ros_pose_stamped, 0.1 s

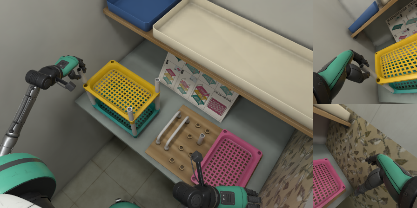R 421 -167 323, 30 -19 -94, 56 -76 33, 96, tips 15 -12 123, 21 106 124, 4 106 125, -13 107 122, -28 104 102. L 394 575 306, 30 12 -95, -89 -33 -32, 14, tips 15 -31 124, 23 -58 126, 6 -61 125, -10 -42 56, -22 -42 51. Camera 170 -72 1094, 36 34 -87, 68 -73 0
right_pose: {position: {x: 0.4211, y: -0.1675, z: 0.3229}, orientation: {x: 0.931, y: 0.319, z: 0.114, w: 0.139}}
right_gripper: {position: 0.0960}
right_thumb: {thumb_x: 0.0150, thumb_y: -0.0121, thumb_z: 0.1231}
right_index: {index_x: 0.0211, index_y: 0.1057, index_z: 0.1242}
right_middle: {middle_x: 0.0040, middle_y: 0.1064, middle_z: 0.1253}
right_ring: {ring_x: -0.0125, ring_y: 0.1067, ring_z: 0.1216}
right_little: {little_x: -0.0281, little_y: 0.1044, little_z: 0.1022}
left_pose: {position: {x: 0.3940, y: 0.5753, z: 0.3059}, orientation: {x: -0.811, y: 0.561, z: -0.088, w: 0.137}}
left_gripper: {position: 0.0137}
left_thumb: {thumb_x: 0.0148, thumb_y: -0.0307, thumb_z: 0.1243}
left_index: {index_x: 0.0234, index_y: -0.0582, index_z: 0.1255}
left_middle: {middle_x: 0.0055, middle_y: -0.0605, middle_z: 0.1250}
left_ring: {ring_x: -0.0101, ring_y: -0.0425, ring_z: 0.0559}
left_little: {little_x: -0.0219, little_y: -0.0419, little_z: 0.0509}

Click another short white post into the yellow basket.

right_pose: {position: {x: 0.4241, y: -0.1712, z: 0.3221}, orientation: {x: 0.931, y: 0.318, z: 0.114, w: 0.139}}
right_thumb: {thumb_x: 0.0149, thumb_y: -0.0120, thumb_z: 0.1231}
right_index: {index_x: 0.0211, index_y: 0.1056, index_z: 0.1242}
right_middle: {middle_x: 0.0039, middle_y: 0.1063, middle_z: 0.1253}
right_ring: {ring_x: -0.0126, ring_y: 0.1067, ring_z: 0.1216}
right_little: {little_x: -0.0281, little_y: 0.1043, little_z: 0.1022}
left_pose: {position: {x: 0.3942, y: 0.5785, z: 0.2925}, orientation: {x: -0.813, y: 0.558, z: -0.088, w: 0.142}}
left_gripper: {position: 0.0000}
left_thumb: {thumb_x: 0.0168, thumb_y: -0.0468, thumb_z: 0.1191}
left_index: {index_x: 0.0220, index_y: -0.0499, index_z: 0.1226}
left_middle: {middle_x: 0.0054, middle_y: -0.0534, middle_z: 0.1221}
left_ring: {ring_x: -0.0105, ring_y: -0.0420, ring_z: 0.0566}
left_little: {little_x: -0.0215, little_y: -0.0419, little_z: 0.0509}
